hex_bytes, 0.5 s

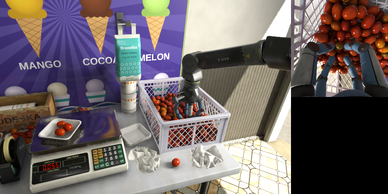R 191 477 712, 0 100 0, 10 0 100, 39, tips 0 -28 146, 27 0 147, 0 27 147, -27 0 147. Camera 581, 1 47 88, 100 -1 0

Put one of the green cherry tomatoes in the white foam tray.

7F6801881800800800E2D8008517D978E8007D680078E7D68728007D6
